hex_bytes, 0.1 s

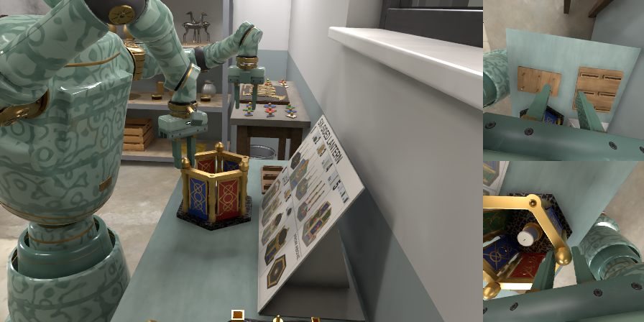R -131 362 868, 0 100 0, -75 0 -66, 27. L 21 294 1188, 0 100 0, 99 0 -14, 41. Base. Camera 516, 1 38 93, 100 -3 0

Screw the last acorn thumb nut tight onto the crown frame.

8008008008027FE7C0A3B8008008008008008009F9800800800
